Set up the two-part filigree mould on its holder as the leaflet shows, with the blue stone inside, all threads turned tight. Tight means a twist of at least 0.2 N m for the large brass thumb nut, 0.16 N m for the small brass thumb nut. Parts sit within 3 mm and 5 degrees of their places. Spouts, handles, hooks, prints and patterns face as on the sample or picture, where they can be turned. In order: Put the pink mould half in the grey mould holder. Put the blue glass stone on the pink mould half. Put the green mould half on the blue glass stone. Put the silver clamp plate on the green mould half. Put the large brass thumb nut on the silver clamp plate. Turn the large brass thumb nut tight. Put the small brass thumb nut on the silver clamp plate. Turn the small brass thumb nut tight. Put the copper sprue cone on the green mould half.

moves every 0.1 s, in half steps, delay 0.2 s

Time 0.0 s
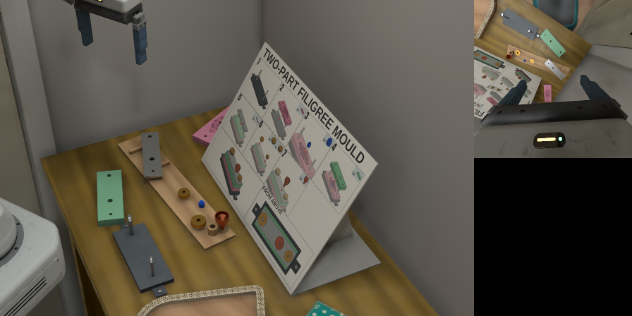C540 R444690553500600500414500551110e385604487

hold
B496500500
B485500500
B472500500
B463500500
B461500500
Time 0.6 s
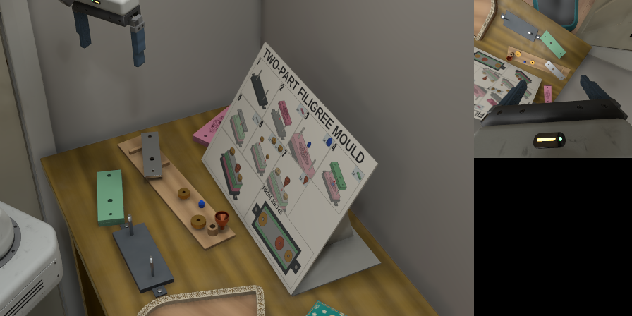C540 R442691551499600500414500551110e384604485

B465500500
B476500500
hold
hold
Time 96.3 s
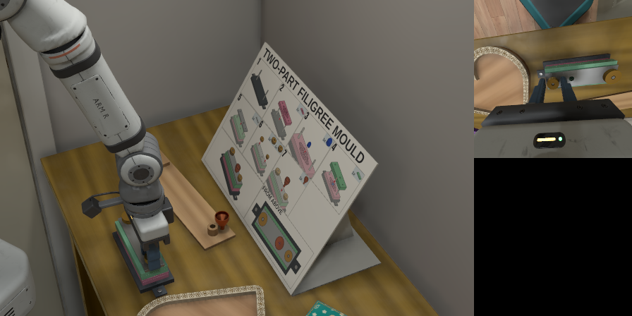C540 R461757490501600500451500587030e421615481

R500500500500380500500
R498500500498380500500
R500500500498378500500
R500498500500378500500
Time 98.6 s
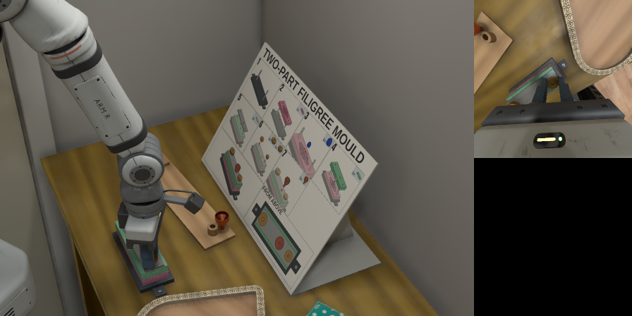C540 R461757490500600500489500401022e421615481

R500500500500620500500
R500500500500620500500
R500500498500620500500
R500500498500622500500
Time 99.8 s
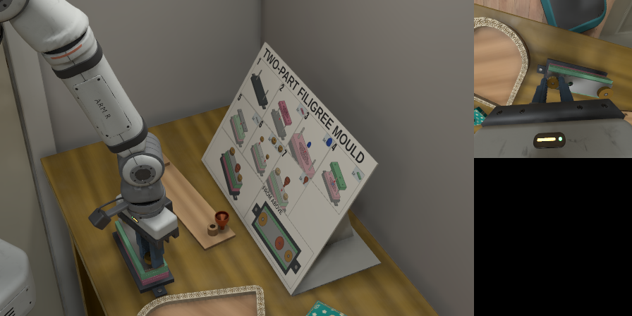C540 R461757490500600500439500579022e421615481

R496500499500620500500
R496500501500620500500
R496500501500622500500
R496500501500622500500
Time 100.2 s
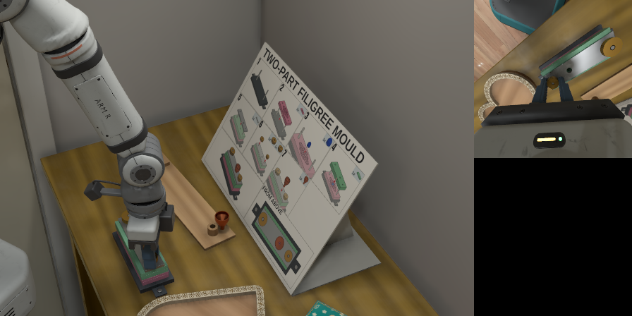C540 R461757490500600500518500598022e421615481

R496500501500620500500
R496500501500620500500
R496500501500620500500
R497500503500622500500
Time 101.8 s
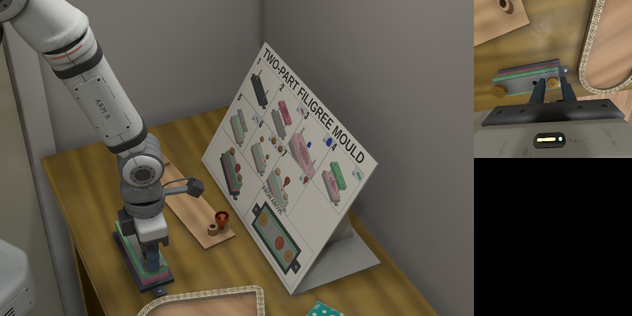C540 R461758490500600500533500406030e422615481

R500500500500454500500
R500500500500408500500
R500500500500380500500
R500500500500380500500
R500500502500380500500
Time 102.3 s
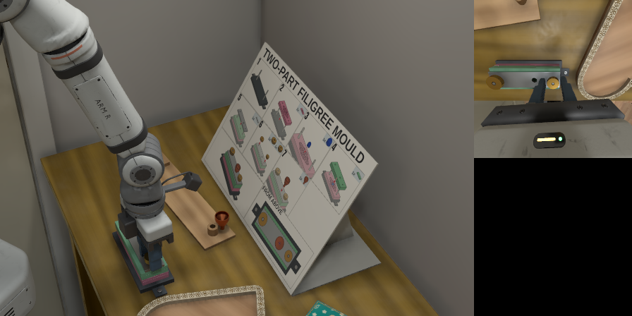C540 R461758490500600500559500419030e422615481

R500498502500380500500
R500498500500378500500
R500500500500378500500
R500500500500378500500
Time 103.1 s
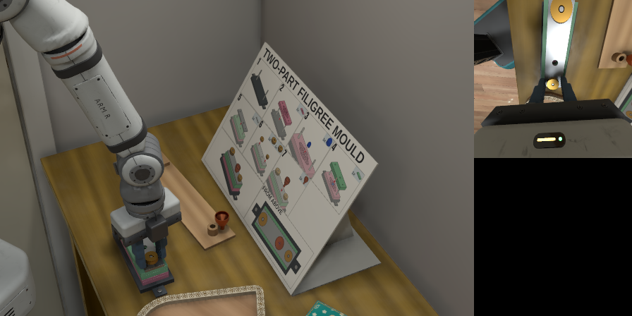C540 R461758490500600500575500567030e421615481

R500500500500378500500
R500500500500380500500
R500500500500380500500
R498498500498380500500
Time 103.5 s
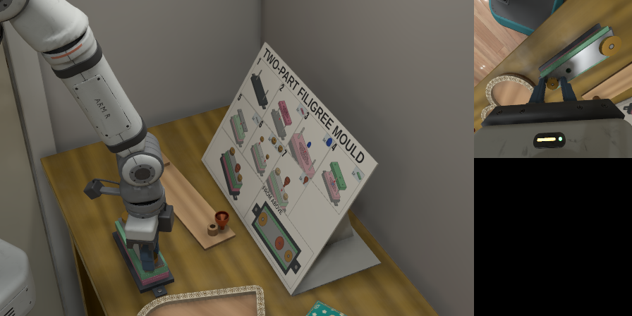C540 R461758490500600500501500600030e422615481

R498498500500380500500
R500500500500380500500
R500500500500378500500
R500500500498378500500
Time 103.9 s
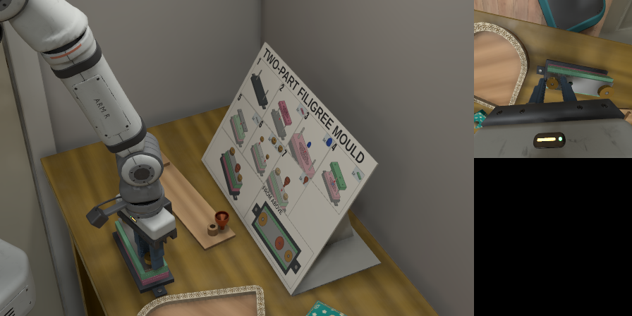C540 R461757490500600500427500568030e421615481

R500500500498378500500
R500500500500380500500
R500500500500380500500
R500500498500380500500
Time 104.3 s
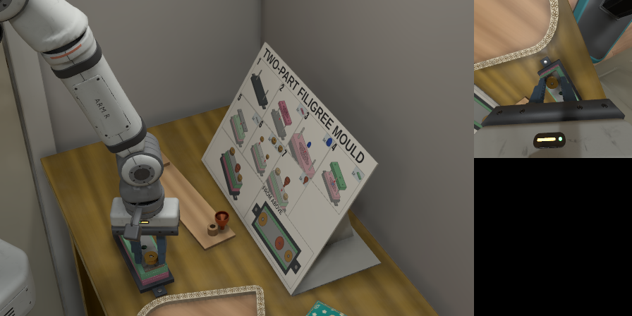C540 R461758490500600500400500491030e422615481

R500500500500378500500
R500500500500380500500
R500498500500388500500
R500498500500426500500
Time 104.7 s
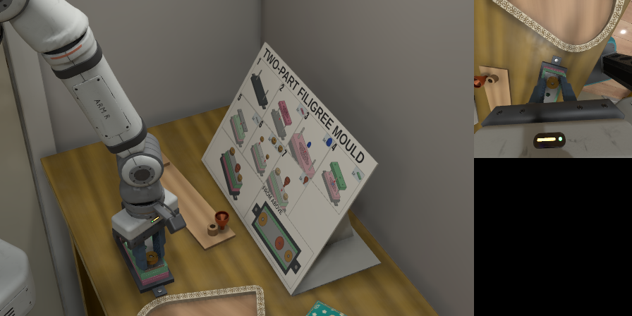C540 R461758490500600500439500421030e422615481

R500500500500468500500
hold
R500500500500500500470
hold
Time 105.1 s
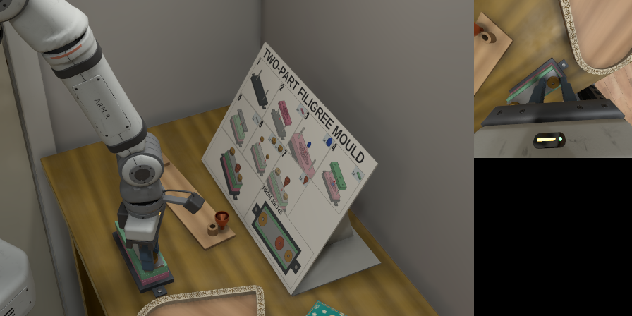C540 R461758490500600500489500401030e422615481

hold
hold
hold
hold
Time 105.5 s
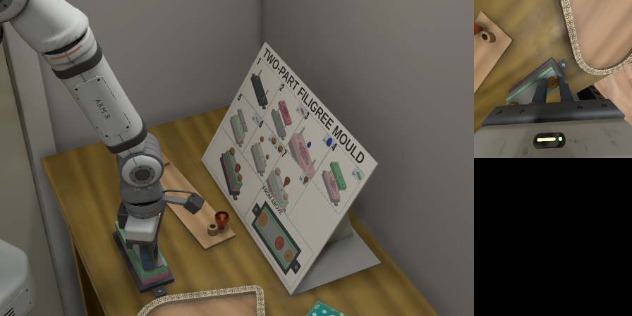C540 R461758490500600500489500401023e422615481

R500500502500546500500
R500500502500592500500
R500500500500618500500
R500500500500622500500
R500500500500622500500
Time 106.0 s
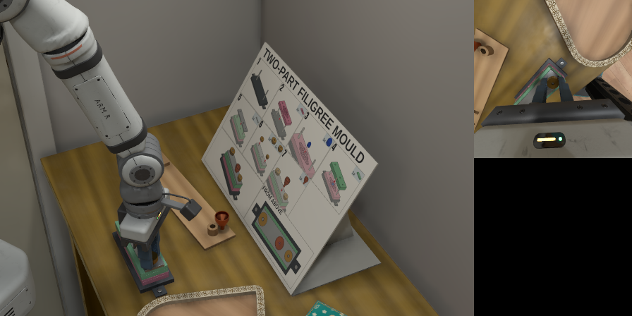C540 R461758490500600500461500408023e422615481

R500500500500620500500
R500500498500620500500
R500500498500620500500
R498500498500622500500
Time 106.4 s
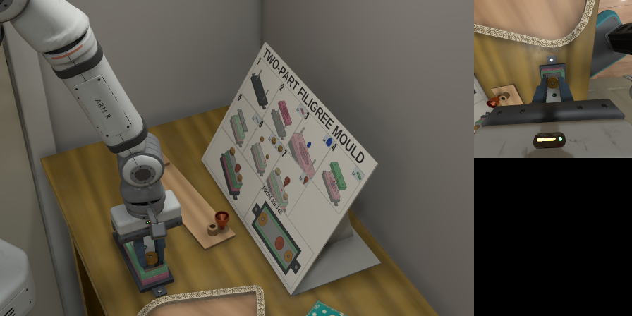C540 R461758490500600500406500467023e422615481

R498500498500622500500
R498500498500620500500
R498500498500620498500
R496500499500620498500
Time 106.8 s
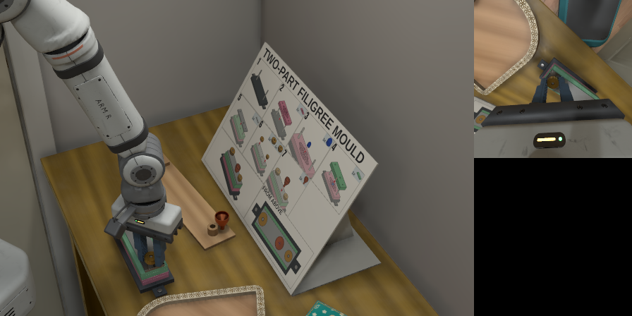C540 R461758490500600500412500548023e422616481

R496500499500622500500
R496500499500622500500
R496500501500620500500
R494500501500620500500
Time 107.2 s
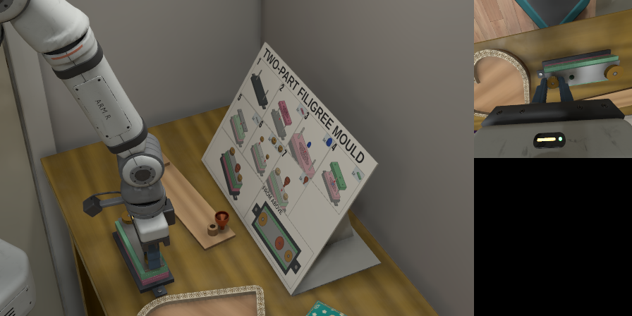C540 R462758490501600500476500597023e422615481

R494500501500620502500
R495500503500622502500
R495500503502622500500
R497500503502620500500
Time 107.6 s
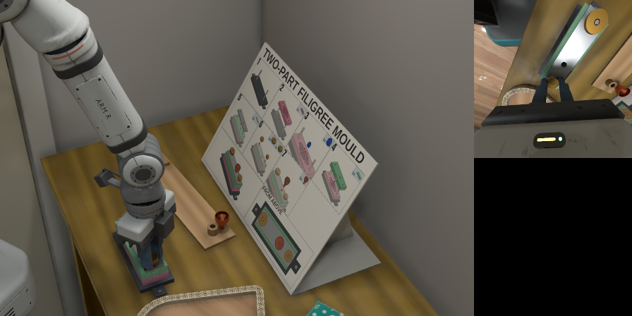C540 R461758490501600499556500583023e422615481

R497500503502620500500
R497500505502620500500
R497500505502620500500
R499500504502620500500
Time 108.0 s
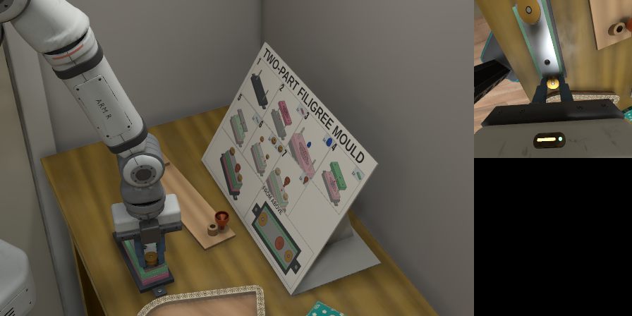C540 R461758489500600499599500515023e422616481

R499500504502622500500
R499500504502622500500
R499500504502614498500
R500500502502574498500
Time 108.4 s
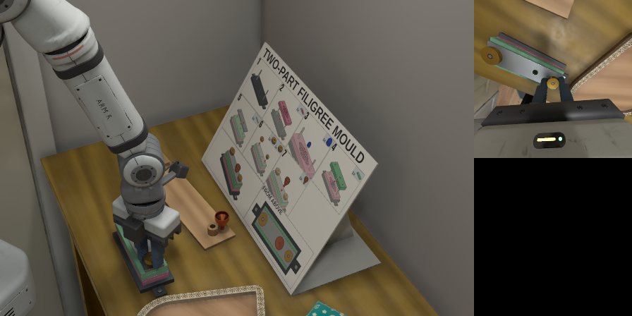C540 R461758489499600499577500437023e422616481

R500500502500532500510
R500500502500506500508
hold
hold
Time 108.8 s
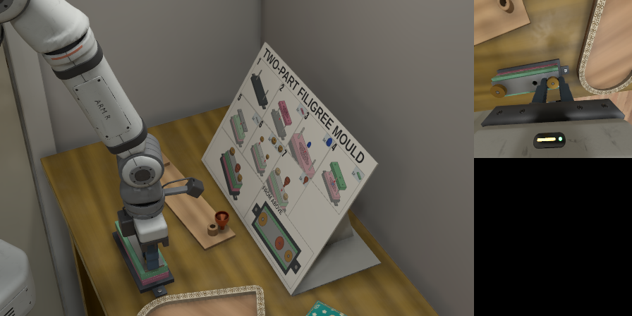C540 R461758490499600500534500406022e422616481

hold
hold
R500500500500454500500
R500500500500408500500
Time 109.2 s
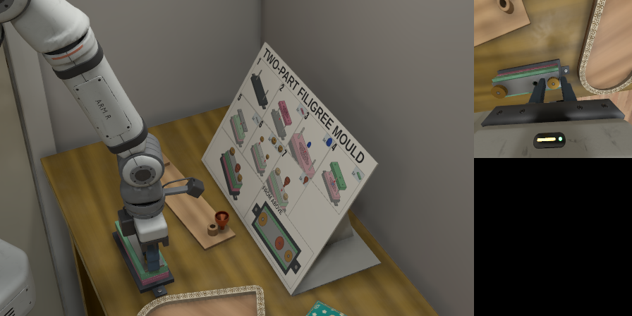C540 R461758490500600500533500406031e422616481

R500500500500384500500
R500500500500382500500
R500498500500382500500
R500498500500382500500
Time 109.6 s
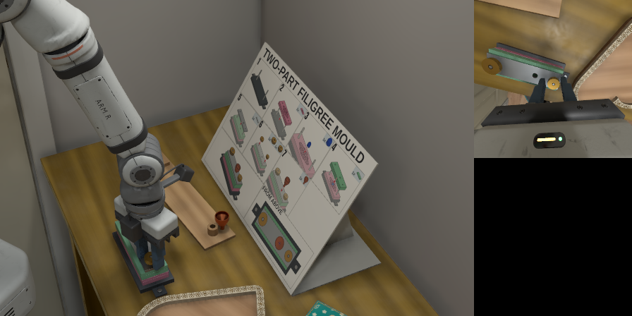C540 R461758490500600500580500440031e422616481

R500500500500382500500
R500500500500382500500
R500500500500382500500
R500498500500382500500
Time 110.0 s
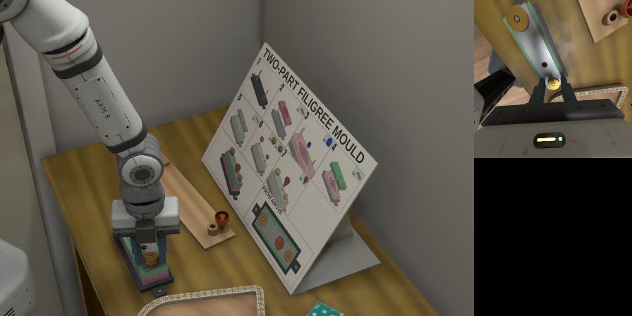C540 R461758490500600500598500518031e422615481

R500500500498382500500
R502500500498382500500
R500500500500382500500
R500498500500390502500
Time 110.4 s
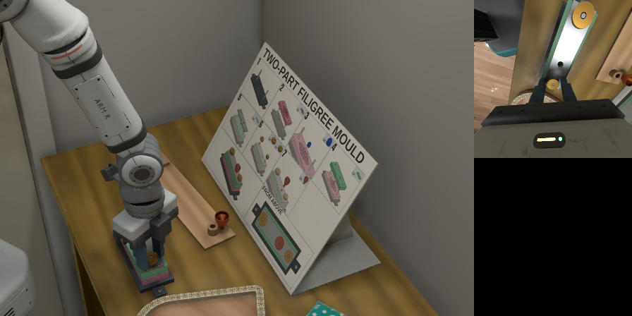C540 R461758490500600500555500584031e422615481

R500498498500426500500
R500500500500468500500
hold
R500500500500500500469
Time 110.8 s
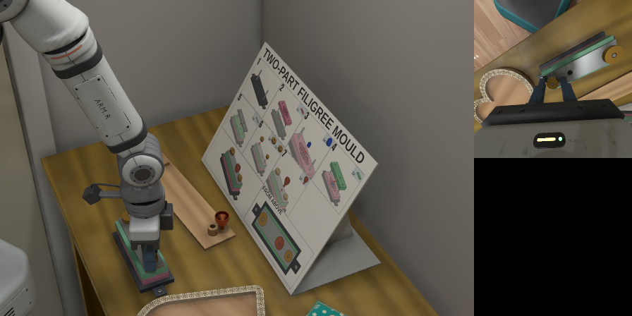C540 R461758490500600500495500600031e422615481

hold
hold
hold
hold
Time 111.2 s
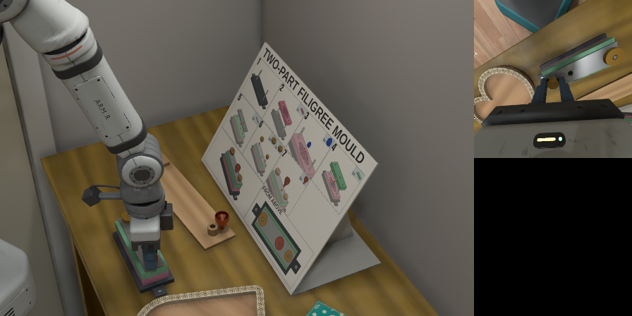C540 R461758490500600500494500600023e422615481

hold
R500500500500544500500
R500500500500586500500
R500500500500610500500
R500500500500612500500
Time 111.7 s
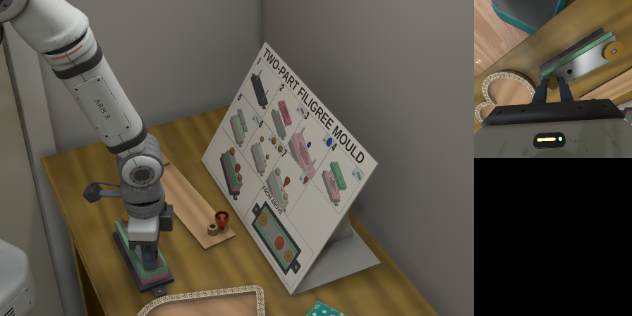C540 R461758490500600500512500599023e422615481

R500500500500612500500
R500500500500612500500
R500500500500612500500
R500500500500612500500
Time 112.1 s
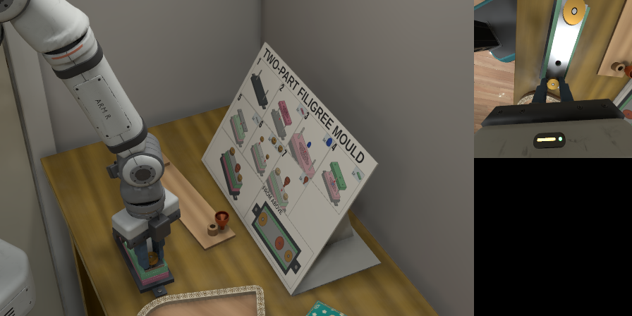C540 R461758490500600500578500563023e422616481

R500500500500612500500
R498500500500612500500
R498500500500612500500
R498500500500606500500
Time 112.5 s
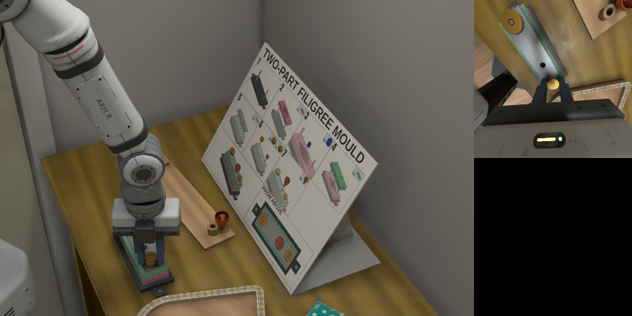C540 R461758490500600500600500491023e422616481

R498500500500572500500
R498500498500534500500
hold
hold
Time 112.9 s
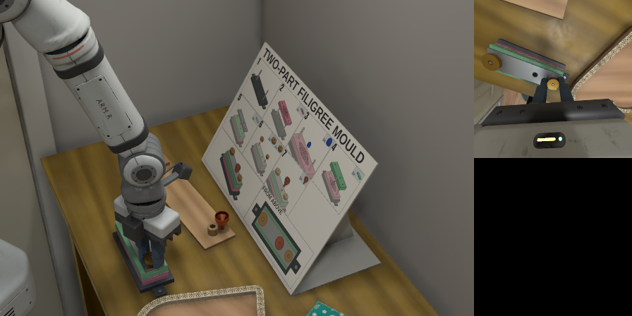C540 R461758490500600500578500437023e422616481

R498500500500500500500
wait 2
R498500500500524500500
R498500500500546500500
R498500500500542500500
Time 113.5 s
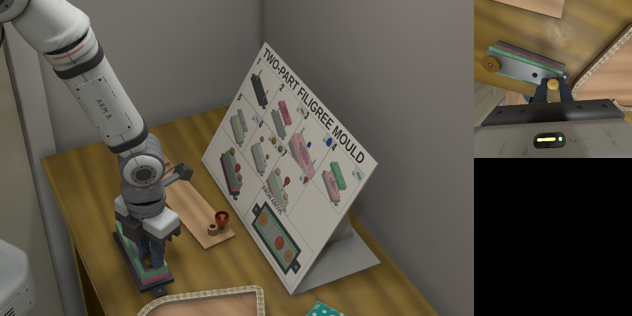C540 R461758490500600500577500436022e422616481

hold
hold
hold
hold
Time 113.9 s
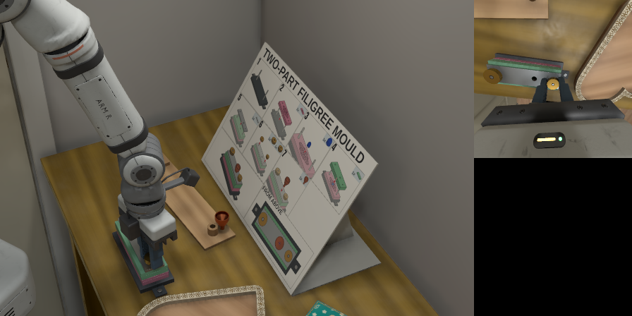C540 R461758490500600500562500421023e422616481

R498500500500502500510
R498500500500502500509
hold
hold
hold
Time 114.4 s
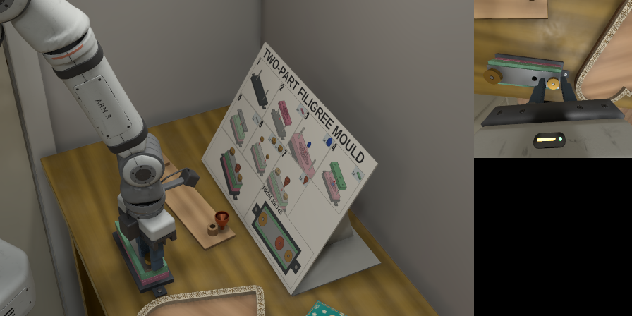C540 R461758490500600500561500421033e422616481

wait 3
R500480500500500500507
R505460505
R526446525
R550452548
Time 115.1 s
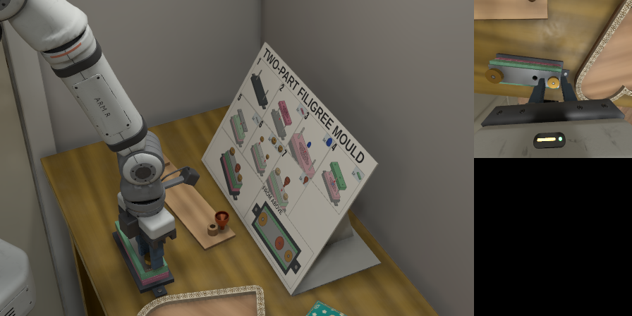C540 R461756490500600500561500420032e421615481

R573470570500498500500
R581488580
R587498585500498500500
R587504585500498500500
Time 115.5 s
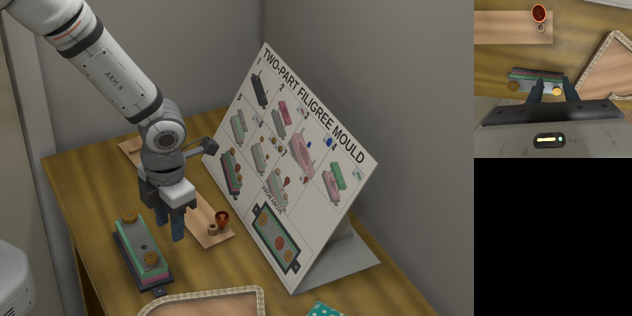C540 R472748500500600500561500421039e418614483

R579522577502498500500
R568538565502498500500
R542548540
R518544516
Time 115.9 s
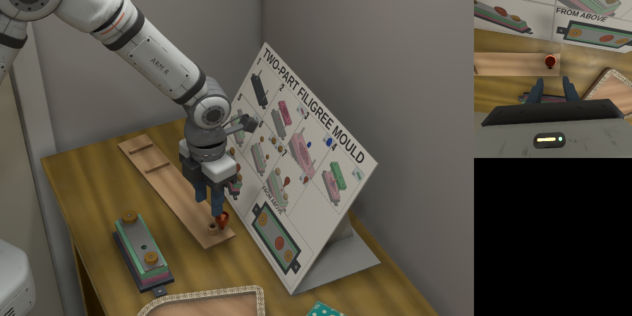C540 R488750517500600500562500422039e429621492

R502526502
hold
R500500500
hold
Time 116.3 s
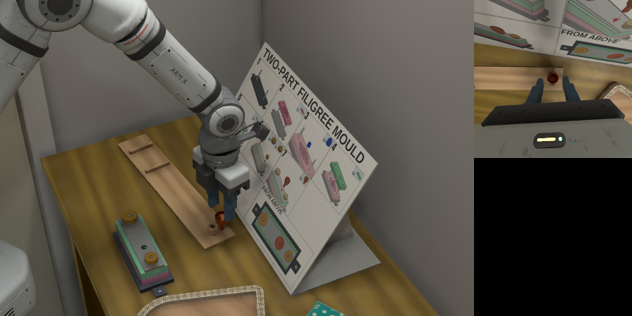C540 R492757520500600500563500422039e436628497

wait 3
R500512500
R500524502
R498528502
R498522502
R500512500
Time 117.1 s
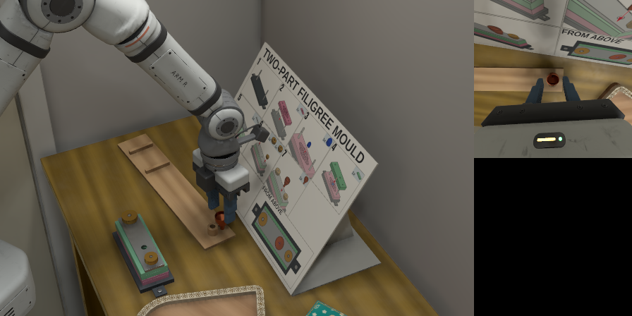C540 R492759520500600500562500422039e438629497

hold
hold
hold
hold
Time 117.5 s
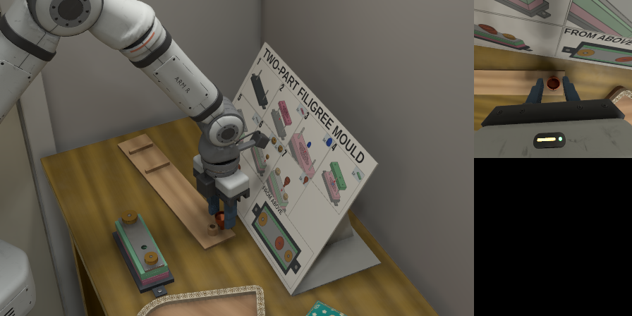C540 R492762521500600500563500422039e439631498

hold
R498500500500500500492
hold
hold
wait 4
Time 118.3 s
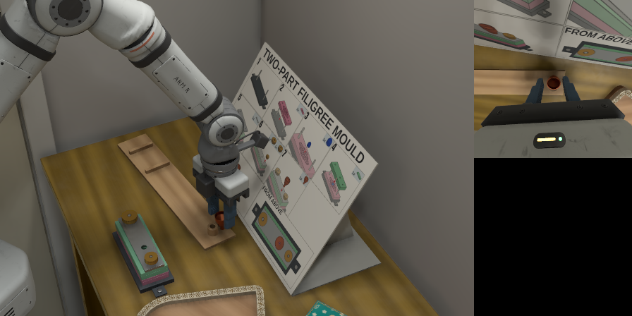C540 R491762521500600500562500422039e439631498

R500500500500500500492
hold
R500500500500500500492
hold
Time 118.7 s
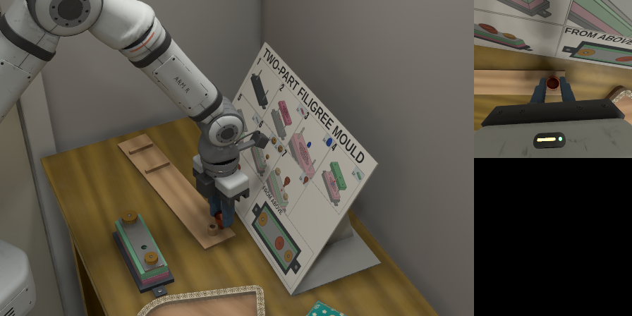C540 R491762521500600500562500422027e439631498

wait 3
R500482498
R498462498500498500500
R488438490500490500500
R469430480500478500500
